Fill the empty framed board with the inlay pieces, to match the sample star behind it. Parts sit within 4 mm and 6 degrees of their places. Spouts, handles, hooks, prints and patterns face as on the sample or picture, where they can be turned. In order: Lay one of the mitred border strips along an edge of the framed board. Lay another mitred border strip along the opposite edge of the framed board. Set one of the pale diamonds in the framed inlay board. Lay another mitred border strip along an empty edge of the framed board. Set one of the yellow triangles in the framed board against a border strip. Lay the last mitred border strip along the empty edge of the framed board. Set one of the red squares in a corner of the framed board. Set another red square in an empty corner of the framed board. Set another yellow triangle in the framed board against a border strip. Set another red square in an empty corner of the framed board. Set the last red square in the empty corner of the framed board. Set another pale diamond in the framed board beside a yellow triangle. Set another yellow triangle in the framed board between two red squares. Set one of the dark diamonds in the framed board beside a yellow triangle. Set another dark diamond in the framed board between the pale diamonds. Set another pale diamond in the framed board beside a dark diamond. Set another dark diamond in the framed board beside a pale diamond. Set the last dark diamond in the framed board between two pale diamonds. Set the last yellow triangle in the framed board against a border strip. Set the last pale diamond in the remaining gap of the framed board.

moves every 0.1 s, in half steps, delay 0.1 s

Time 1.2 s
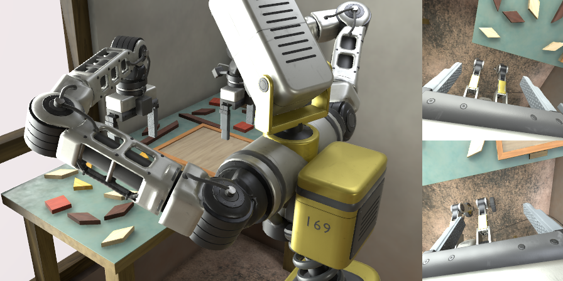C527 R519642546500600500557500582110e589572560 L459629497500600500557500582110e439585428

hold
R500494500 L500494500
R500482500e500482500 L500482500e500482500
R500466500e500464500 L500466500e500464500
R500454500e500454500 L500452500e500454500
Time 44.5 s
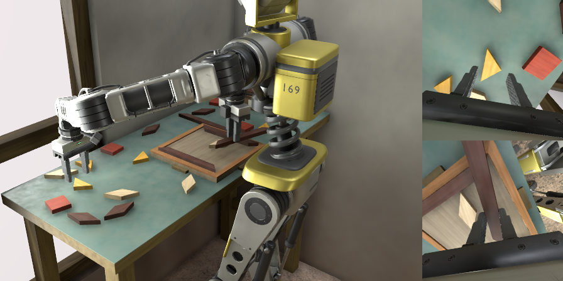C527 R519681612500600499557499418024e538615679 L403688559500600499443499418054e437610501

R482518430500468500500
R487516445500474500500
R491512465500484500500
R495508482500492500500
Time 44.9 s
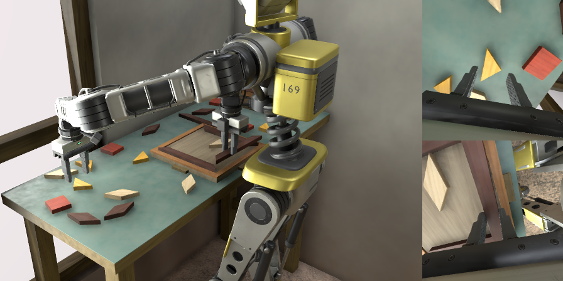C527 R515685595500600500577500436024e521621667 L403688559500600499443499418054e437610501

R498504493
hold
hold
R500502500 L500506500
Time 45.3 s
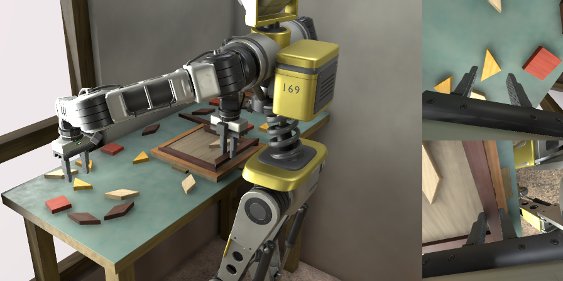C527 R515686593500600500579500439024e519622664 L403688559500600499443499418054e437610501

R499506501 L500514500
R499510501 L500524500
R501514501 L500528500
R500514500 L500524500
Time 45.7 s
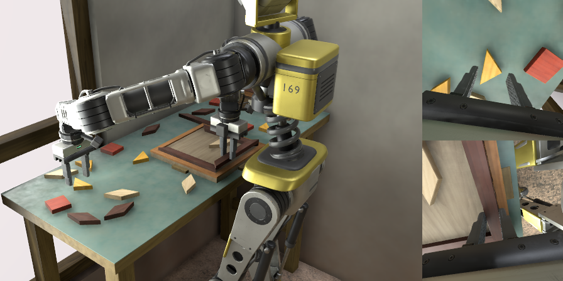C527 R515688593500600500579500439024e520622664 L403692559500600499443499418054e437611501

R500512500 L500518500
R500510500
R500508500 L500502500
hold
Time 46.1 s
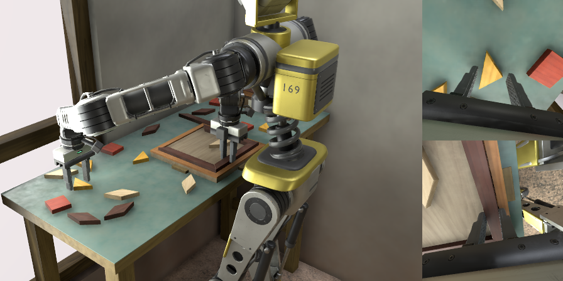C527 R515691593500600500579500439024e520624664 L403695559500600499442499418054e438613502

hold
hold
R500500500500500500510 L500500500501500501460
R500500500500500500508 L500500500501500501460
L500500500500500500462
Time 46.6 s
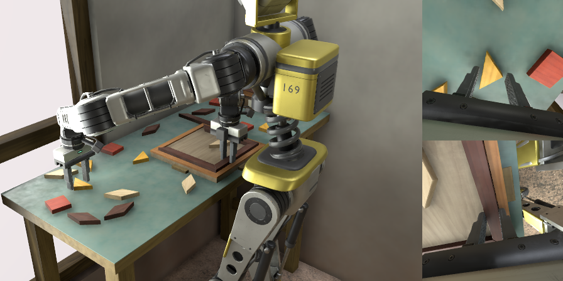C527 R515691593500600500579500439024e520624664 L403695559499600500442500418038e438613502

hold
hold
hold
hold
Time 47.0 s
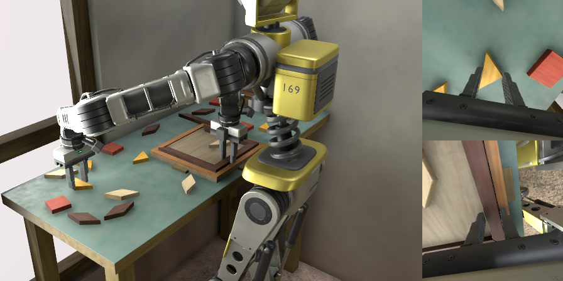C527 R515691593500600500579500439032e520624664 L403695559499600500442500418038e438613502

hold
R500496500 L500494500
R500488500 L501480501
R499478507500496500500 L510464504500504500500
R498470517500490500500 L523450510501510499500
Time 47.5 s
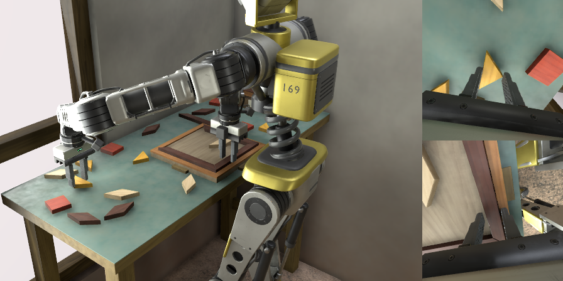C527 R514689593500600500579500439032e520623664 L403692560499600500442500418038e438612502

R494472530500482500508 L543448518501518499500
R492480544500476500500 L564454525500526500500
R490490556500470500500 L581470533499532499500
R490498561500466500500 L588486537499536499500e496492507
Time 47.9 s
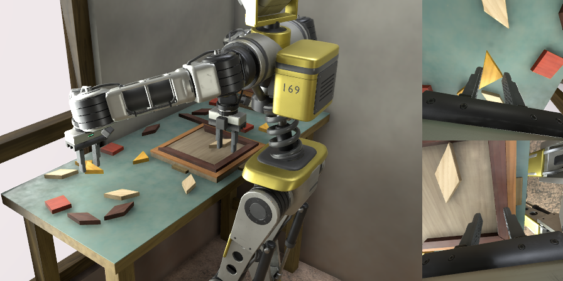C527 R513684599500600500586500449040e523617670 L412683563499600501432500426038e438608498

R489500563500464500500 L590498538499538499500e494496519
R490500564500462500500 L591500537500538500500
R489500566500462500500 L592500538501538499500
R489500566500464500500e545460528 L592502538501538499500
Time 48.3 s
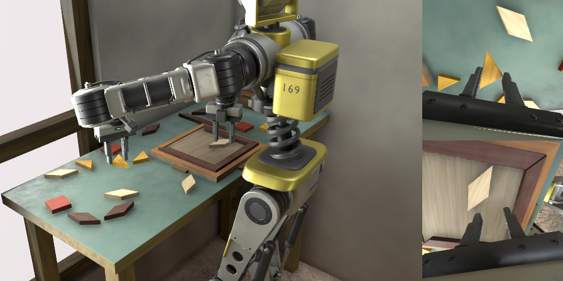C527 R511684614500600500597500477040e532608679 L433681572499600500413499450038e437607502

R488500564501464501500e539460522 L591502539500538500500
R489500563501464501500e541470518 L592500538499538499500
R489500563500464500500e543472518 L591500537499538499500
R489500566500464500500 L590500538501538499500
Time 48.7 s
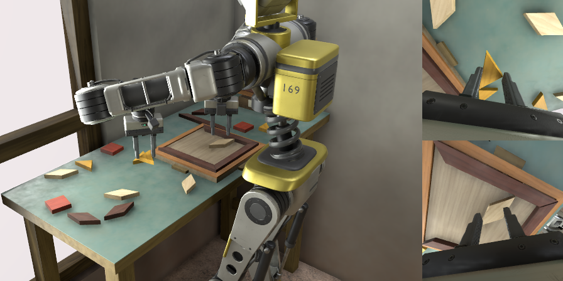C527 R508684628500600500600500503040e542600684 L453681580500600500403500477038e435610511

R488500564500462500500 L591500539501538499500
R489502563501462499500 L592500538500538500500
R489500563501462499500 L592500538500536500500
R489500566500464500500 L591500537500536500500
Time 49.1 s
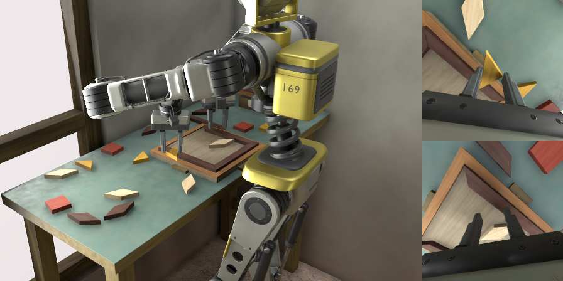C527 R506684642500600500595500530040e550595687 L473681589500600500400500505038e436613526

R489500566500464500500 L591500537500538500500
R489502563501462501500e534506507 L590500538501538499500
R489504563501462501500 L590504538501538499500e537508587
R490508564500464500500 L592508538500538500500
